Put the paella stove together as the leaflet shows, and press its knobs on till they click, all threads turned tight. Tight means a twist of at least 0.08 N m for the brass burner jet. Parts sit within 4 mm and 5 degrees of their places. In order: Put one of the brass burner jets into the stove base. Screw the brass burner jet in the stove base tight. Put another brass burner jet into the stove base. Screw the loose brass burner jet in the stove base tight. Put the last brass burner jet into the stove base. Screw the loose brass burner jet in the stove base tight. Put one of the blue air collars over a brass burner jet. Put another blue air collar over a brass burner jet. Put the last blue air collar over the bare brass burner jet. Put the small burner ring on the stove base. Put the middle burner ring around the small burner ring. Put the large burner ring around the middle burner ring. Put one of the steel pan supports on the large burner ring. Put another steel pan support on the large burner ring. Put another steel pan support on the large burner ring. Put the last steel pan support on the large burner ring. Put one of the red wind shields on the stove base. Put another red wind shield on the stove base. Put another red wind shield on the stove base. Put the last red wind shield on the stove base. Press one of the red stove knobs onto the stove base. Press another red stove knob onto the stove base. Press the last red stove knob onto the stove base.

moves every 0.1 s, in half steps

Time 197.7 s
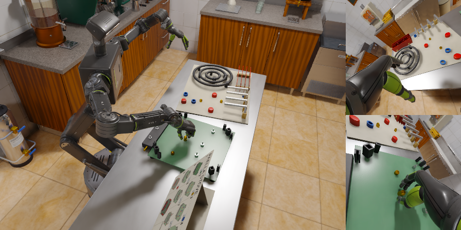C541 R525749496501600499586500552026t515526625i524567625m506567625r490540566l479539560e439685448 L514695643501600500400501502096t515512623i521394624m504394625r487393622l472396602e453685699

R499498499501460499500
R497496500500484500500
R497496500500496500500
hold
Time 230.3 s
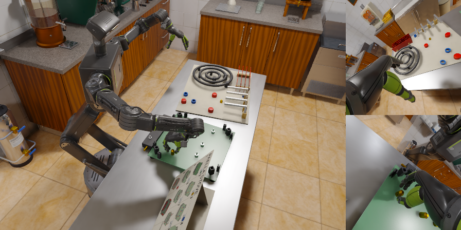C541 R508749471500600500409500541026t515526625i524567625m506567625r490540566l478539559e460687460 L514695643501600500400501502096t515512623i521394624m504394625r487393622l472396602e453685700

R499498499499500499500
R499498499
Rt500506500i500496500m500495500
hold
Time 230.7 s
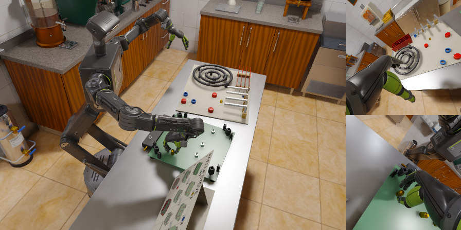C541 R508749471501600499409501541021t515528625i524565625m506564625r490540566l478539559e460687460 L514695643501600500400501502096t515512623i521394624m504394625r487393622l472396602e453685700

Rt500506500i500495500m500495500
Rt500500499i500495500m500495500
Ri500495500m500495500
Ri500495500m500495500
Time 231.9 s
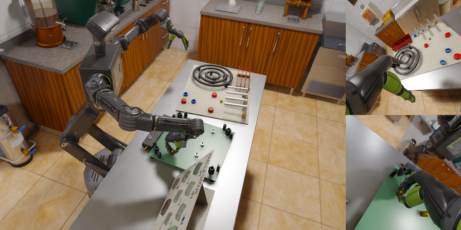C541 R508749471500600499412501547010t515530624i524555625m506555625r490540563l479540557e460687459 L514695643501600500400501502096t515512623i521394624m504394625r487393622l472396602e453685699

R497498500500566500500r500500497l500500498e474502481
R497498500500592500500t502514496i498493497r500500497l500500498
R497498500499608499500t503516495i498493497m499492496r500500497l500500498
R497498500500614500500t504518495i498492497m499491496l500501498e413508452
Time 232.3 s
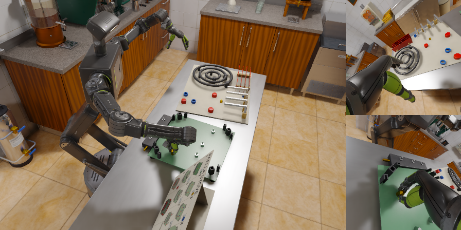C541 R508749471501600499462501592009t513531624i523554625m506555625r490540559l479540554e450688453 L514695643501600500400501502096t515512623i521394624m504394625r487393622l472396602e453685700

R496498499500616500500t505519494m499490495r500501497l500501498
R496498499500616500500m500490495l500501498
R494498500500614500500l500501498
R494498500500608500500i498491496r499501499
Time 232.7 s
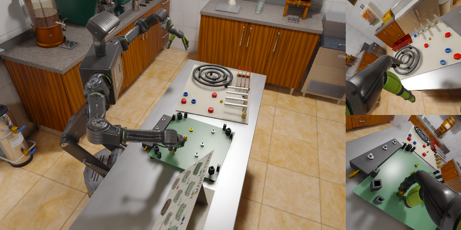C541 R508749471500600499544501590008t513532623i523554625m506556625r490541557l478542552e429691444 L514695643501600500400501502096t515512623i521394624m504394625r487393622l472396602e453685699

R493498502500600500500
R493498502499590499500
R493498502499584499500t505517495r500501499
R493498502500582500500
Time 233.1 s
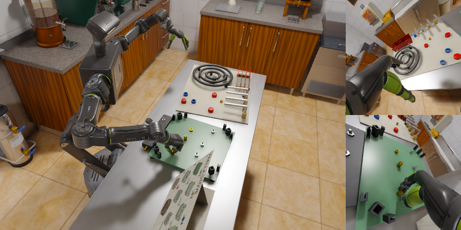C541 R508749471500600499590500544008t513533623i524555625m506557626r490542556l478542551e414695442 L514695643501600500400501502096t515512623i521394624m504394625r487393622l472396602e453685699

R493498502500580500500
R493498502500578500500
R492498503500580500500
R493498504499584501500t505515495i497489495r500501500
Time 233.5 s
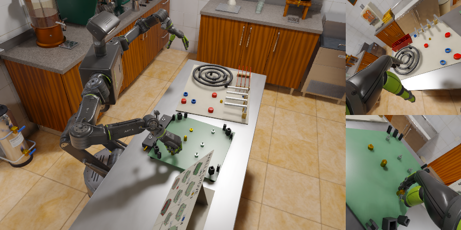C541 R508749470501600500599499486008t514534623i524556625m506557626r490543556l478542551e412696442 L514695643501600500400501502096t515512623i521394624m504394625r487393622l472396602e453685699

R493498504499588501500
R494498503499594501500e569476508
R494498503500604503500
R493498504500612503500t504514495i498487495m499486493e612466527
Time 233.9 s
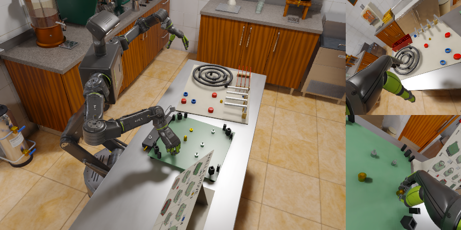C541 R508749470501600501565500424008t515534624i524557625m506557626r490543556l478542551e426692443 L514695643501600500400501502096t515512623i521394624m504394625r487393622l472396602e453684700

R494498506499616501500e617464537
R494498506497616503500e610466544
R496498504499614504500t502515495i496487495m500489495e599480547
R496498504499616504500
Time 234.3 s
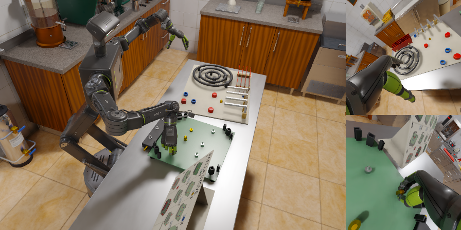C541 R508749470502600500485500401008t516533624i525556625m507554625r490543556l478542551e447686452 L514695643501600500400501502096t515512623i521394624m504394625r487393622l472396602e453685699

R496498504500616503500e570484545
R496498504499606501500e555476541
R496498504499592501500e542480534
R499498504500566503500
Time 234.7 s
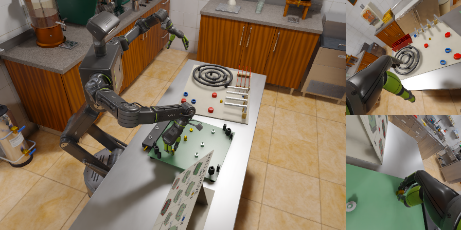C541 R508749470501600499423500437008t517532624i524556625m507554625r490543556l478542551e459683460 L514695643501600500400501502096t515512623i521394624m504394625r487393622l472396602e453685699

R497498503501532501500t500517494i497488495m498492496
R497498503
hold
hold
R496498502t500509498i498493498m500496498
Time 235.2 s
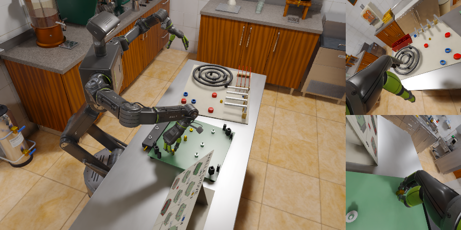C541 R508749470501600499418501443007t516532624i525556625m505553625r490543556l478542551e460683461 L514695643501600500400501502096t515512623i521394624m504394625r487393622l472396602e453685699

R497500500500492500500t500501500i500499500m500499500
R497500500500468500500t500498500i500502500m500502500e494490497
R499500501500438500500t500497500i500504500m500504500
R499500501500412500500t500493499i501510499m500513500r500499502l500499501
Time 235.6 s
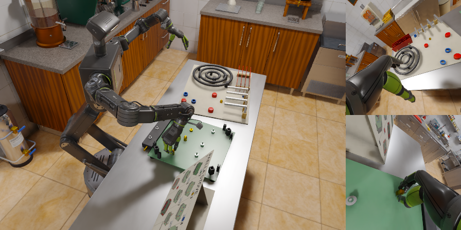C541 R508749470501600500439500421014t516529624i525560626m505556625r490543556l478542551e459681460 L514695643501600500400501502096t515512623i521394624m504394625r487393622l472396602e453685699

R497498500500394500500t499494500i500510499m501514500r500498503l501498503e453490468
R499496501501386499500t499499500i499508499r500497505l501498505
R497496503501384499500i498502500m501503500r500499506l500500504
R497496503500386497500m500499501r500500504l500499503
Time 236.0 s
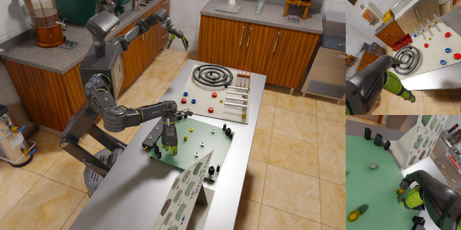C541 R508749471500600500519500402027t515526624i524568625m506568625r490541562l478540556e446682452 L514695643501600500400501502096t515512623i521394624m504394625r487393622l472396602e453685699

R499496501500386497500r500501503l500500502
R497498500499386499500r500500502l500500502e386554457
R497498500499388499500r500500502l500500502
R497498497501398499500
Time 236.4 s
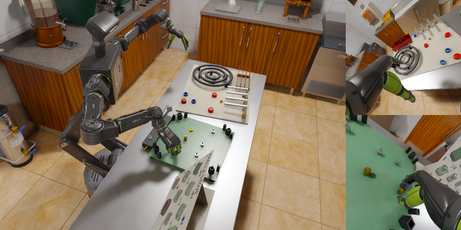C541 R508749471500600499586500449025t515527624i523567625m506567626r490541565l478540559e424691443 L514695643501600500400501502096t515512623i521394624m504394625r487393622l472396602e453685699

R499496499501406499500r500499501
R499496499501414499500l501500501
R499498499501418499500
R500498500501420499500
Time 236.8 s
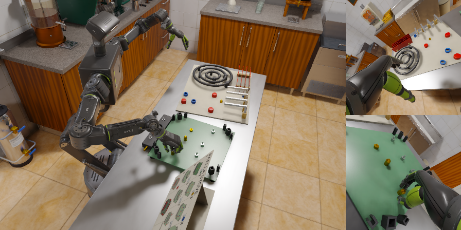C541 R507749471500600499599500510025t515527624i523567625m506567626r490540566l479539560e412697442 L514695643501600500400501502096t515512623i521394624m504394625r487393622l472396602e453685699

R500498500501422499500
R499498499501422499500
R497498500500420500500
R499496499500416500500
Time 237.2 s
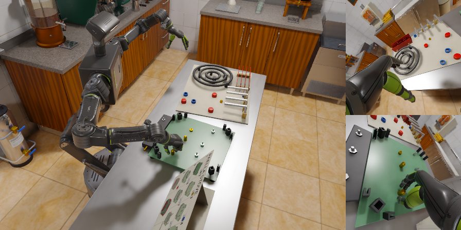C541 R507749471500600499577500564025t515527624i523567625m506567626r490540566l479539560e415695442 L514695643501600500400501502096t515512623i521394624m504394625r487393622l472396602e453685699

R499498501500410500500
R499498501501402499500
R499498501500394500500
R499498501500388500500e605478532
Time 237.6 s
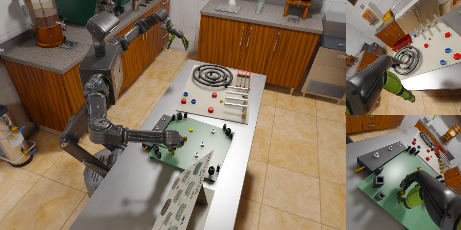C541 R507749470501600499513501599025t515527624i523567625m506567626r490540566l479539560e431691445 L514695643501600500400501502096t515512623i521394624m504394625r487393622l472396602e453685699

R499498501500386500500
R499498501500386500500
R496500502500384500500e593488550
R496498502499390501500
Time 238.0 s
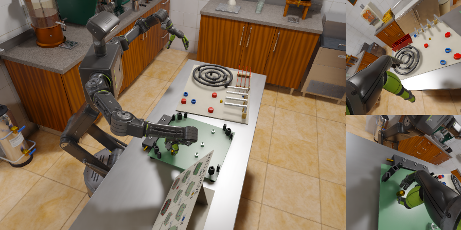C541 R508749471501600500435501576025t515527624i523567625m506567626r490540566l479539560e452689454 L514695643501600500400501502096t515512623i521394624m504394625r487393622l472396602e453685699

R497496500499404501500
R497498500499426501500e537488530
R499498499497462500500
R499498499497488500500
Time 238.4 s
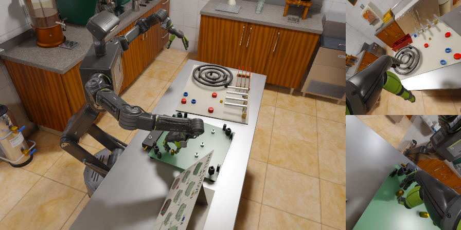C541 R508749471501600500409501541025t515527624i523567625m506567626r490540566l479539560e460686460 L514695643501600500400501502096t515512623i521394624m504394625r487393622l472396602e453685700

hold
R497498500
Rt500504500i500497500m500494499
hold
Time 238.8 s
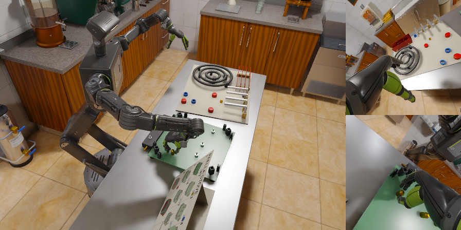C541 R508749471500600499409501541022t515528624i523566625m506564625r490540566l479539560e460686460 L514695643501600500400501502096t515512623i521394624m504394625r487393622l472396602e453685699

Ri500497501m500495500
Rt500499500i500496500m500496500
Rt500498500i500496500m500496500
Ri500494500m500495500
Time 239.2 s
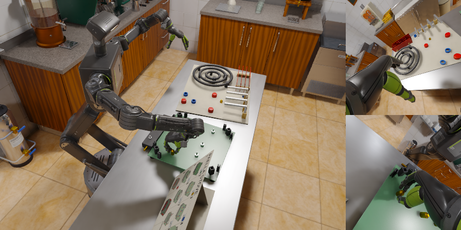C541 R508749471500600499409501541017t515528624i523561625m506558625r490540566l479539560e460686460 L514695643501600500400501502096t515512623i521394624m504394625r487393622l472396602e453685699

Rm500496500
Ri500495500m500495500
Ri500494500m500495500
Ri500494500m501500500
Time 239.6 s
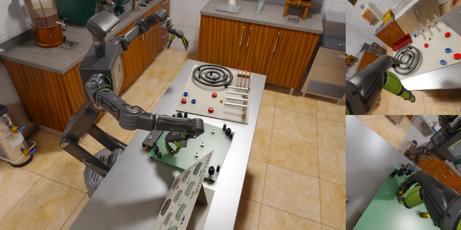C541 R507749471500600499409501541013t515527624i524555626m506554626r490540566l479539560e460686460 L514695643501600500400501502096t515512623i521394624m504394625r487393622l472396602e453685699

Rt500502500i500499499m500499499
Rt501509498i499497498m500496498r500500499l500500499
Rt501516496i498494497m499493497r500500497l500500497
hold
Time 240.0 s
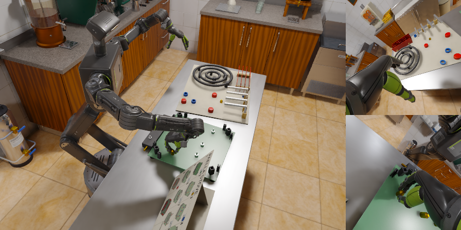C541 R508749471500600499409501541009t515530624i523555625m506554625r490540564l479539558e460686460 L514695643501600500400501502096t515512623i521394624m504394625r487393622l472396602e453685699

R497498500500510500500i498492497m499492496r500500497l501500497
R497498500500536500500r500500497l501501498
R497498500499566499500l501501498
R497498500499592499500r500500497l500500498
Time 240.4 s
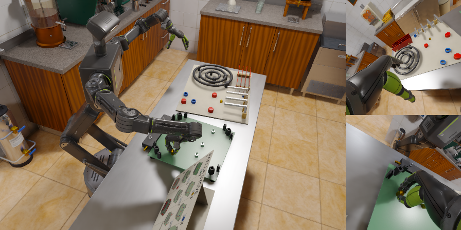C541 R508749471500600499428501569009t514530624i523554625m506554625r490540561l479540555e457687457 L514695643501600500400501502096t515512623i521394624m504394625r487393622l472396602e453685699

R497498500500608500500t502515496m500491496l500500498e433504458
R499498499500614500500t502517495i499492497m500490495r500501497l500500498
R496498499500616500500t503519494i498491496m499489494l500501498
R496498499499616499500
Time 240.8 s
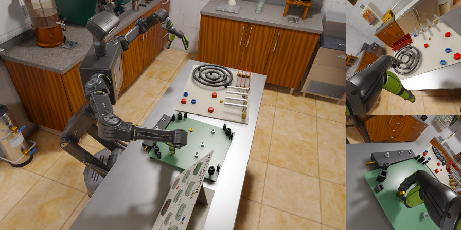C541 R508749471500600499504501600009t513531624i523553625m506555626r490541558l479541552e440689448 L514695643501600500400501502096t515512623i521394624m504394625r487393622l472396602e453685699

R494498497499614499500t505519494i498492497m499487493r499501499l500501499
R496498499500608500500r499501499l500501499
R494498500500600500500
R492498500500590500500
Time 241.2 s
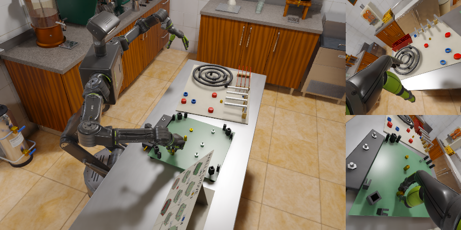C541 R508750471500600499572500569009t512531624i524554625m508556626r490541557l478542551e420694443 L514695643501600500400501502096t515512623i521394624m504394625r487393622l472396602e453685699

R492498500499584499500m497486493r500502499
R492498500499582499500t507517495
R490498502500580500500
R492498503500578500500i498490496m498483491
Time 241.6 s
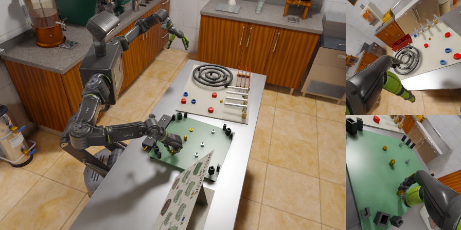C541 R508749470501600500599499516008t514533624i524555626m506557627r490543556l478542551e412696442 L514695643501600500400501502096t515512623i521394624m504394625r487393622l472396602e453685699

R492498503499580501500
R493498504499584501500
R493498504499588501500t502513496i496487495m502487493
R494496506499592501500t501515495i495484494m502490495e571474507 Le501502499
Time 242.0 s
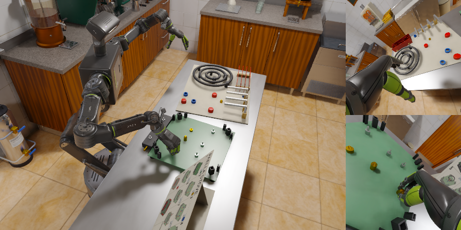C541 R508750470501600500589499454003t517535623i525558627m504549623r490543556l478542551e416695442 L514695643501600500400501502096t515512623i521394624m504394625r487393622l472396602e453685699

R497498506499602501500t501514495i495484494m502493497
R497498506499610501500t500513495i496484494
R497498506499616501500e615466536
R500498506499616501500
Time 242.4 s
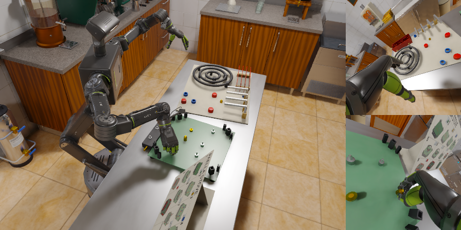C541 R507749470502600500528500404004t518534624i526558627m506548623r490543556l478542551e437688447 L514695643501600500400501502096t515512623i521394624m504394625r487393622l472396602e453685699

R500498506497616503500t498515495m500495498e603480549
R499498504500614503500
R500498503500614503500e572486547
R500498503499606501500e556478543
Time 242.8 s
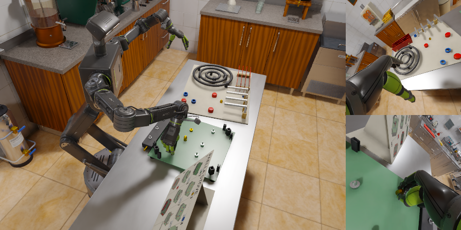C541 R508749471501600500446500416004t518533624i526557627m506548624r490543556l478542551e455685456 L514696643501600500400501502096t515512623i521394624m504394625r487393622l472396602e453685699

R499498501499592501500t497516494m500497498e543478536
R500498500500566500500
R499498499500532500500
hold
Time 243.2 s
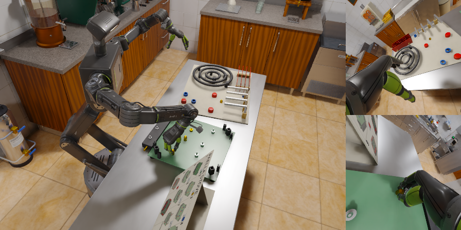C541 R508749471501600499418500443004t518533624i526557627m506548624r490543556l478542551e461683461 L514695643501600500400501502096t515512623i521394624m504394625r487393622l472396602e453685699

hold
R499500499500498500500t498509497i497491497m500499499
R497500500500492500500t500501500i500499500m500499500
R497500500500468500500t500498500i500502500m500502500
R499500499500440500500t500496500i500504500m500504500e484486490
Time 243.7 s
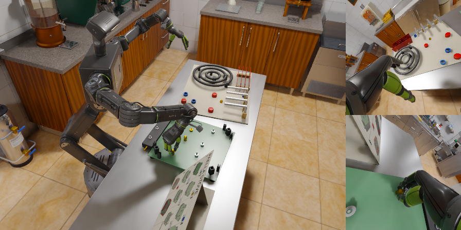C541 R508749471501600499424500434007t518532624i527559627m506548624r490543556l478542551e460683460 L514695643501600500400501502096t515512623i521394624m504394625r487393622l472396602e453685699

R499498499501414499500t499491500i499511499m501516501r500499502l500499501
R499496499501396499500t498491500i499512499m500521502r500497503l500498503
R500496497500388500500t498497500i497507498m500522502r500497504l501497504e441496463
R499498499500384500500t498502500i498500499m500509501r500499506l501499505
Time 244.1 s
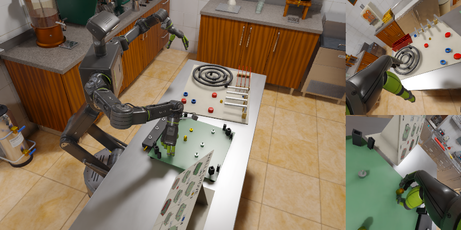C541 R508749471501600500487500401031t516523624i525570626m506568625r490540559l478540554e450681454 L514696643501600500400501502096t515512623i521394624m504394625r487393622l472396602e453685699

R499498501501386499500i499497500m500500501r500500505
R497496503501386499500m500496500r500499503l500500503
R496496502500386497500r500500502e386558457
R497496500500390497500m500498500r500500502l500500502
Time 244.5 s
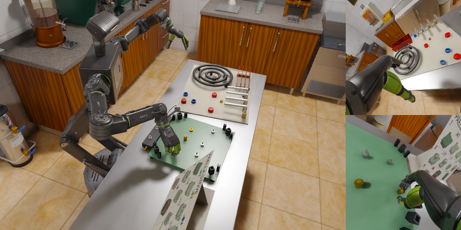C541 R508749471500600500566500425026t515526624i524567626m506568625r490540564l478539558e429689445 L514695643501600500400501502096t515512623i521394624m504394625r487393622l472396602e453685699

R497498497500396497500
R499498499501406499500
R499498499501414499500
R499498499501418499500
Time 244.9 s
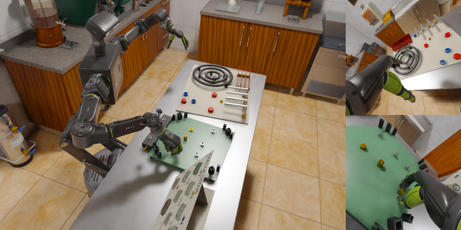C541 R508749471500600499599500488026t515526624i524567626m506567625r490540566l478539559e413696442 L514695643501600500400501502096t515512623i521394624m504394625r487393622l472396602e453685699

R500498500501420499500
R500498500503420500500
R499498501501422501500
R497498500500422500500
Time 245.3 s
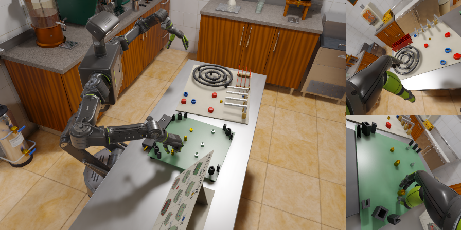C541 R507750471500600500589500545026t515526624i524567626m506567625r490540566l478539559e414696442 L514695643501600500400501502096t515512623i521394624m504394625r487393622l472396602e453685699

R497498500501416499500
R497498500501408499500
R499496501501402499500
R499498501500394500500e595478522
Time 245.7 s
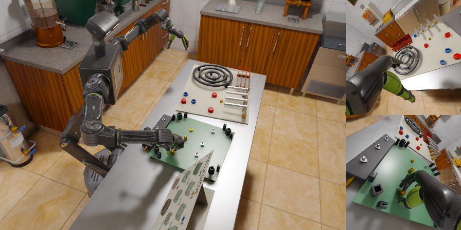C541 R507750470500600500543500590026t515526624i524567626m506567625r490540566l478539559e426692444 L514695643501600500400501502096t515512623i521394624m504394625r487393622l472396602e453685699

R499498501500388500500
R499498501500386500500
R499498501500384500500e601490547
R499498501500386500500e592484552
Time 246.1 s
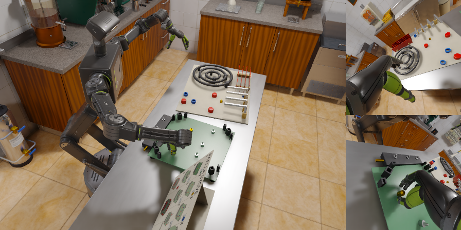C541 R508750471501600500461500592026t515526624i524567626m506567625r490540566l478539559e448690451 L514696643501600500400501502096t515512623i521394624m504394625r487393622l472396602e453685699

R497498500500390500500
R497498500497404500500e556488540
R497498500497428500500
R497498500497462500500
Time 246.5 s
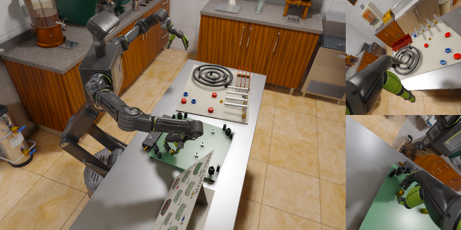C541 R508749471501600500411501546026t515526624i524567626m506567625r490540566l478539559e459687459 L514695643501600500400501502096t515512623i521394624m504394625r487393622l472396602e453685699

hold
hold
R499498499500500500500
hold
